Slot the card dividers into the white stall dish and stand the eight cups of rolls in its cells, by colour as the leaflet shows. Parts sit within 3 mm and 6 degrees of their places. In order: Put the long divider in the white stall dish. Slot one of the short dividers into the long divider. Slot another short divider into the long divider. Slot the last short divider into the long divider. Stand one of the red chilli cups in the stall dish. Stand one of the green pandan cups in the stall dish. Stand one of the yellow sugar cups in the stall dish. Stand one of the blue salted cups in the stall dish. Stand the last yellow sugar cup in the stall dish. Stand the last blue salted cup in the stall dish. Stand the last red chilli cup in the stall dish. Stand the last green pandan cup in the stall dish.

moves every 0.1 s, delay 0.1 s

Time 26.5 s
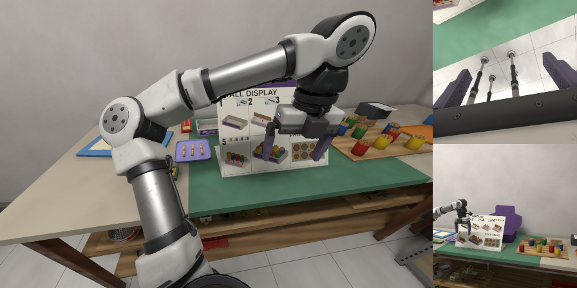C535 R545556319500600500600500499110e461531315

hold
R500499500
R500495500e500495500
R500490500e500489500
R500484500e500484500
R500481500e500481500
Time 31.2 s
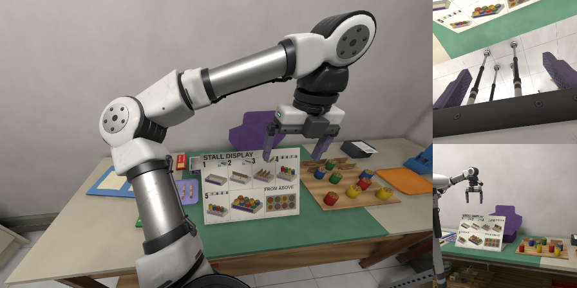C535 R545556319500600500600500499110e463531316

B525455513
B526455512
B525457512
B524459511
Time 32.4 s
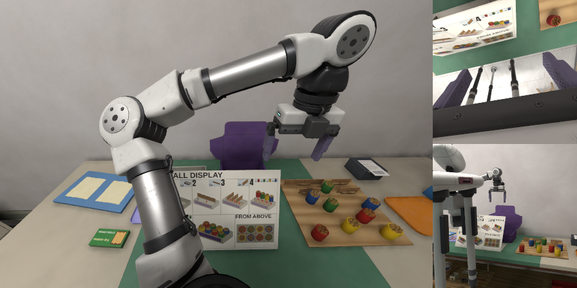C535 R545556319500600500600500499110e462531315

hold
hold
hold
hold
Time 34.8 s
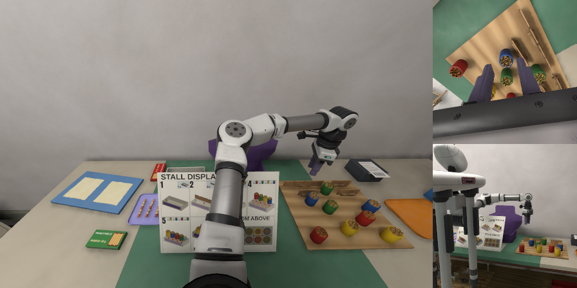C535 R602609359499600500528501596030e519556333

R530528522501480500497
R523520516501485499500
R515513511501490499500
R507506506
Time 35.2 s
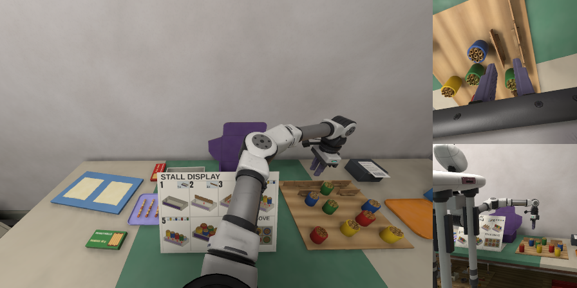C535 R613619367500600500503500600026e532563331

hold
hold
hold
Re501495499
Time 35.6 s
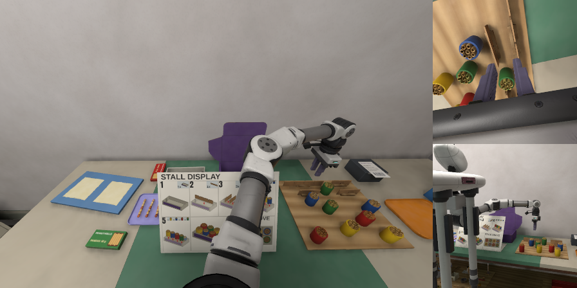C535 R614620368500600500501500600026e533563331

Re502485496
R500500500e504479494
Re505477492
R499501500e507479492
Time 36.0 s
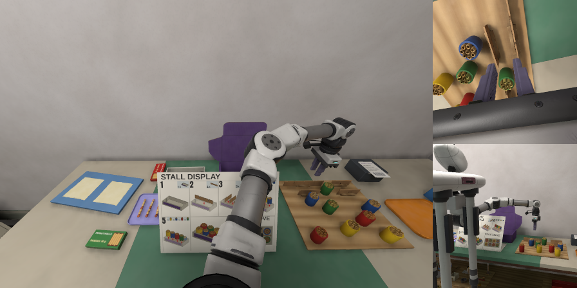C535 R614620368500600500501500600026e534556328

Re507480491
R499500500499499500500e509481489
R499500500e510481488
Re511483488
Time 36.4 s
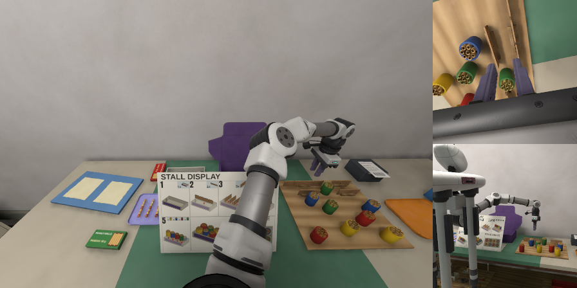C535 R614620368500600500500500600026e537548324

Re511485488
Re509489490
R500500501
hold
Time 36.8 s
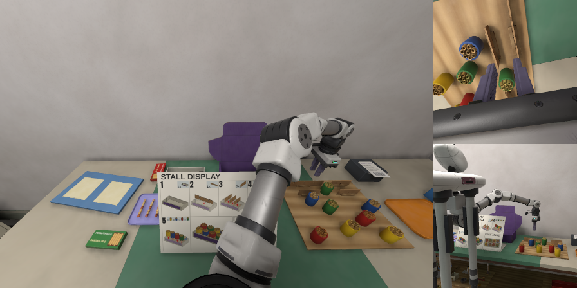C535 R614620368500600500501500600026e541543320

hold
hold
R499505502
R499512505501500501500e498513507
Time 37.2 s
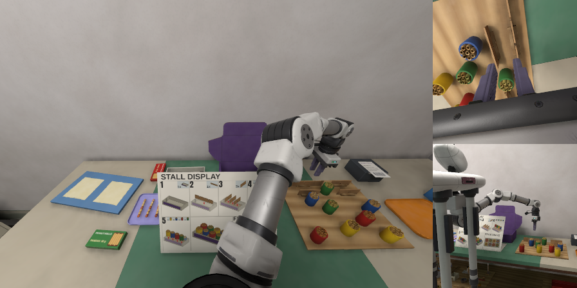C535 R614621369500600500501500600026e541544320

R498523510e497524512
R498532512500499500500e497531514
R497537512e497533513
R499538508e497533511
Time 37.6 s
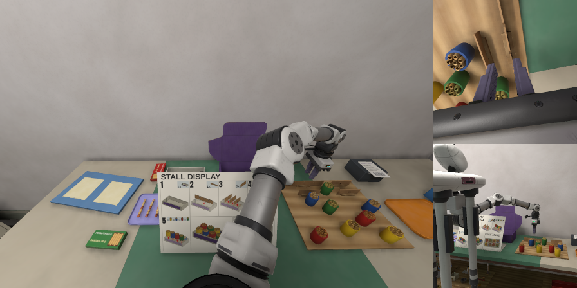C535 R613633373499600500500500600026e540555325

R499534505e497529509
R500529502e498525507
R500521500
R500515499
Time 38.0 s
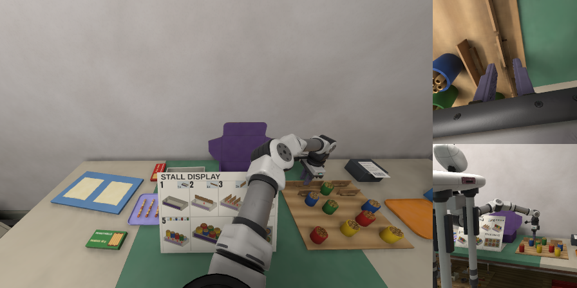C535 R613645374499600500499500600026e539566328

R500507500
hold
hold
R500500500500500500474
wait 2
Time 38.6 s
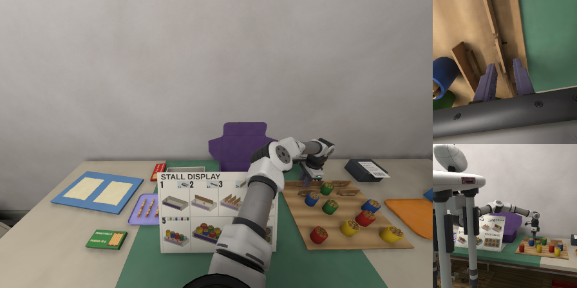C535 R613647374500600500499500600026e539567328

hold
hold
hold
hold
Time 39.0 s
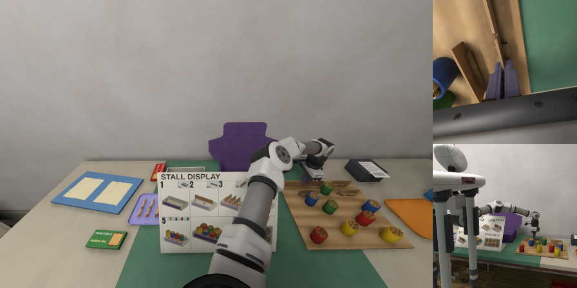C535 R613647374499600500499500600002e539567328

hold
R500493500
R500484500500500499500
R500470500
R499459500
